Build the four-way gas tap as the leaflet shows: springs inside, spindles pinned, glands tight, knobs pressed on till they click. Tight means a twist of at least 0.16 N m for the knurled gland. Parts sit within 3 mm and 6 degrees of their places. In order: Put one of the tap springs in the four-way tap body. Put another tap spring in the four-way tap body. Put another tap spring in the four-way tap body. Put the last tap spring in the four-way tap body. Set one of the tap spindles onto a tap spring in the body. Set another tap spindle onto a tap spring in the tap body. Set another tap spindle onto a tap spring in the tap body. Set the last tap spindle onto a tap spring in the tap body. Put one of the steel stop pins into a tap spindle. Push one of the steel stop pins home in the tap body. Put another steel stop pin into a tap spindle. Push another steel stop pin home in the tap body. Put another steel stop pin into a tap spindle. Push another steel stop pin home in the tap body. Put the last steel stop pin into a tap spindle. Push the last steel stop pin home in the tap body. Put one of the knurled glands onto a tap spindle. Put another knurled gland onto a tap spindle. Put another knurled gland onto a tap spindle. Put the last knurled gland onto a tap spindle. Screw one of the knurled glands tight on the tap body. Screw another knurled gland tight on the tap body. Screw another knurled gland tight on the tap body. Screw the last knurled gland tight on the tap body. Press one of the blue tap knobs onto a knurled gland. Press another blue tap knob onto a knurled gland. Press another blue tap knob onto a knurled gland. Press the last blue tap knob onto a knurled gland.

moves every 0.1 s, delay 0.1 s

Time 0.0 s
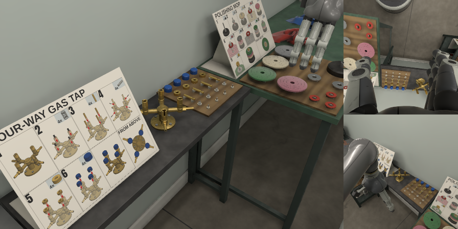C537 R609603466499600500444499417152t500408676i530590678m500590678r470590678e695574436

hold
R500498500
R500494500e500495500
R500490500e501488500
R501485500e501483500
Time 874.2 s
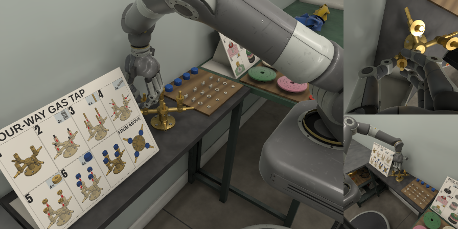C537 R479651473501600499593499463023t500479675i530509674m500525678r470508674e515536393

R504500500500510500500
R503500499500510500500
R503500500500510500500
R504500500500508500500
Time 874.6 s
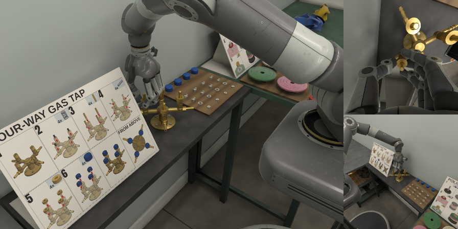C537 R479651473500600499587500451023t500479675i530509674m500525678r470508674e515536393

R504500500500506499500
R504500499500505499500
R504500499500504500500
R501499500500499500500
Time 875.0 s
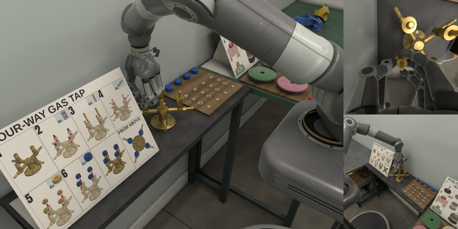C537 R479651473500600499584500445023t500479675i530509674m500525678r470508674e514536392

hold
hold
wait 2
R500500500500500500500
hold
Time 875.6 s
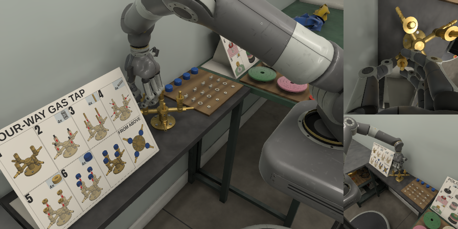C537 R479651473500600499585499448022t500480675i530509674m500526678r470508674e514537392

R501499500i500498500m500476492r500499500
hold
R500500500500500500500
hold
hold
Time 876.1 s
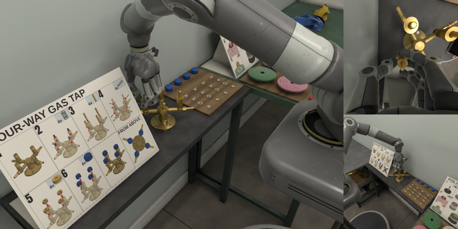C537 R479651473501600499586499449022t500481675i530507674m500526679r470508674e514537393

hold
Rt500517493m500479493r500499500
Rt500508497m500489497
Rt500499500m500500501r500501500
Rt500498500i500502500m500502500r500503500
Rt500497500i500504500m500503500r500504500
Rt500497499i500505500m500504499r500505500
Rt500490500i500516502m500508499r500515502
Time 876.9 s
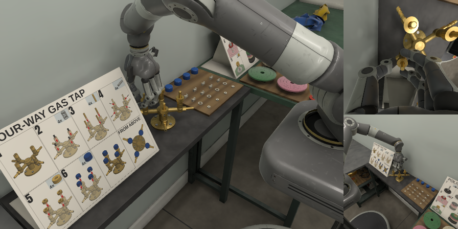C537 R479651473501600499586499448028t500478675i530509674m500529679r470510674e514537393

Rt500490500i500517503m500505499r500517503
Rt500492501i500516504m500501500r500515504
Ri500510503m500496500r500510503
Rm500496500
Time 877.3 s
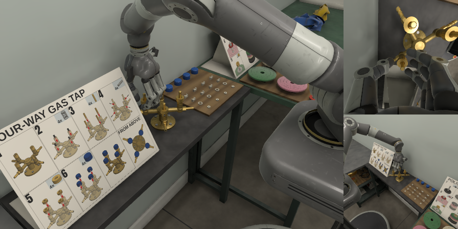C537 R479651473501600499586499448042t500469675i530526677m500534678r470526677e514537393

R503497499500498500500
R506493499500496500500i500502500
R505490499500492501500r500501500
R502489500500488500500
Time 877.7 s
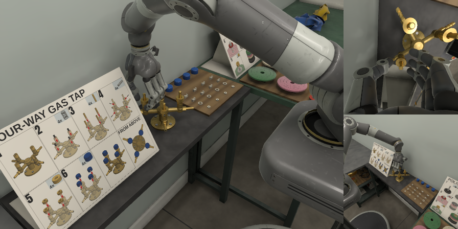C537 R480649472500600499588500452039t500468676i530530678m500531678r470530678e516534392

R500489500500485500500
R500488500499484500500
R501488500499485500500
R500488501500485500500
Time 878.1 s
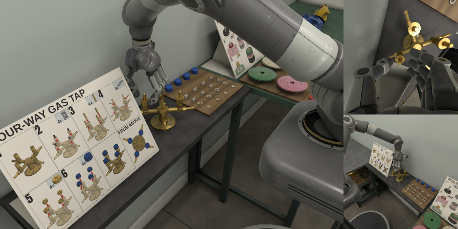C537 R481644472500600499597500474039t500468676i530531678m500531678r470530678e518530393

R500489500500485500500
R500489500500485500500
R500489501500486500500
R500490500500488500500
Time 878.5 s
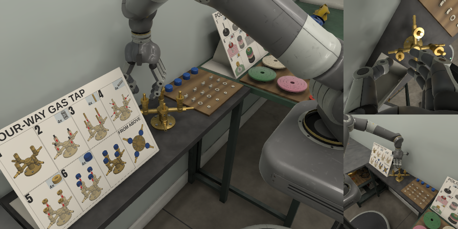C537 R480639473500600499600500497039t500468676i530531678m500531678r470530678e521527393

R500493499500491500500
R500495500500494500500
R500497500500497500500
hold
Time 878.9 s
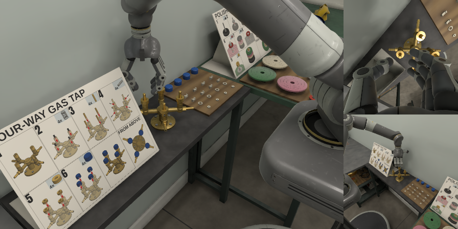C537 R481636473500600499600500510039t500468676i530531678m500531678r470530678e522525393

hold
hold
Rt500494502i500508502m500505501r500508502
Rt500479506i500529505m500521505r500534504
Rt500461505i500563497m500542504r500560499
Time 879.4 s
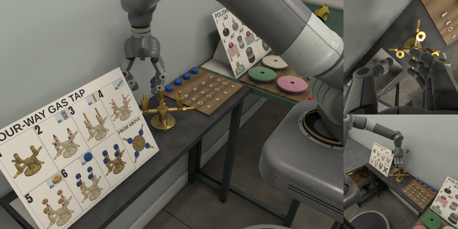C537 R480636472500600499600500510044t500466677i530534679m500533679r470534679e522525393

Rt500448500i500575485m500547500r500581479
Rt500459496i500559480m500541495r500562476
Rt500475495
Rt500485495i500516489r500515489
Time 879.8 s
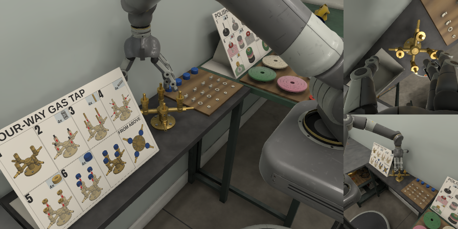C537 R480636472500600499600500510144t500417680i530611668m500584680r470615664e522526393

Ri500511491
Rt500497498m500499499
Rt500509499m500490500
Rt500512500m500488500
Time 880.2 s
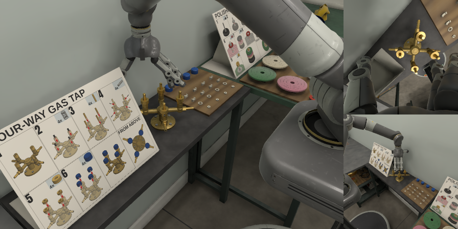C537 R480636472500600499600500510152t500409676i530624658m500589678r470625657e522526393

R500501500t500510499m500489500
R500502501t500509499m500489499
R500503501t500507499m500489499
R500503500t500507500m500489500
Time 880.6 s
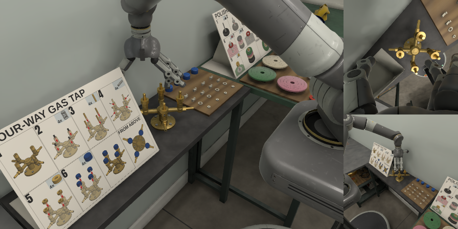C537 R480636473500600499600500510128t500422676i530625657m500573678r470625657e522526393

R500504499t500506500m500488500
R500505500t500507500m500487500
R500506500t500508500m500488500
R500506500t500508500m500488500
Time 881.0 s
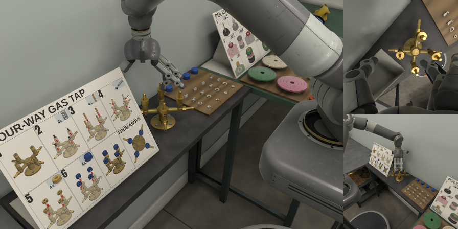C537 R480638473500600499600500510106t500429676i530625657m500559678r470625657e521527394

R501506500t500509499m500488500
R501506500t500509500m500488500
R500505500t500510500m500488500
R500502500t500510500m500488500
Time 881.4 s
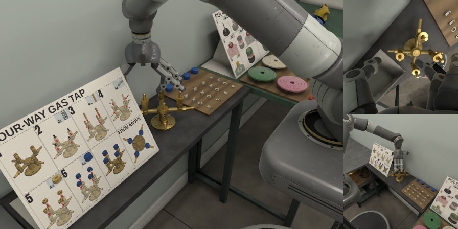C537 R480641473500600499600500510083t500439676i530625657m500545678r470625657e520528394

Rt500510500m500488500
Rt500509500m500490500
Rt500511500m500495500
Rt500512500m500496500
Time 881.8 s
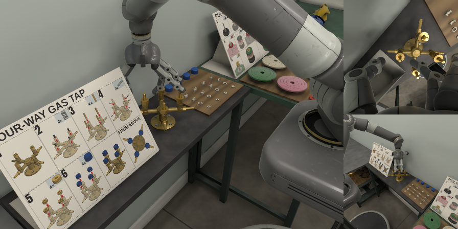C537 R480641473500600499600500510060t500449676i530625657m500532678r470625657e520528394

Rt500512500m500498500
Rt500512500
Rt500501500m500498500
Rt500508498i500496503m500486496r500498502
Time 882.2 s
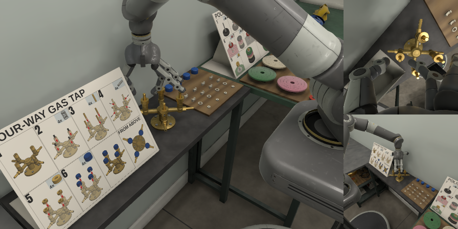C537 R480641473500600499600500510044t500462676i530625657m500530678r470625657e520528394

Rt500502500i500501500m500499500r500500499
R500503500500498500500t500505500m500502501
R500507500500497500500t500504501i500502498m500507502r500501499
R500510500500498500500t500501500m500501500
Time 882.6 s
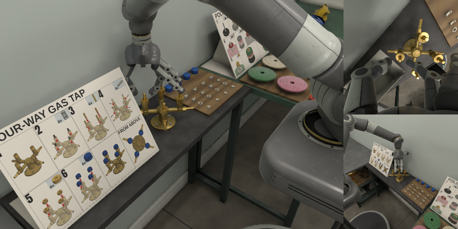C537 R480642473500600499599500512038t500465676i530624657m500527678r470621660e520529394

R500511500500499500500t500502500m500501500r500505496
R500511500t500502500m500501500
R500510500r500502498
R500509500
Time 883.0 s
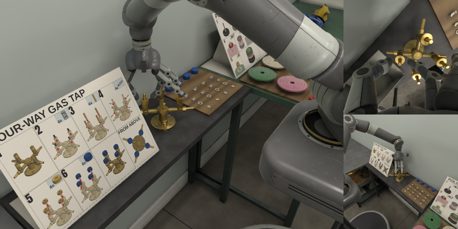C537 R480647473501600499599500513037t500468676i530624657m500528678r470624657e518531395

R500508500
R500506500
R500504500
R500502500
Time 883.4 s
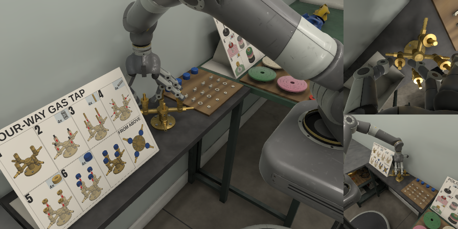C537 R480651473500600499599500513036t500469676i530624657m500529678r470624657e517532396

R500501500
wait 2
Rt500502500m500499500
Rt500510500m500490500
Rt500512500m500488500
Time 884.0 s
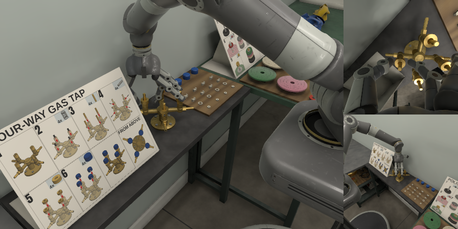C537 R480651473500600499599500513033t500471676i530624657m500527678r470624657e517532396

Rt500512500m500488500
Rt500503498i500499501m500497498r500499501
Rt500511494i500497503m500482491r500495504
Rt500520490i500494505m500469484r500493506
Rt500524489i500492506m500467483r500492506
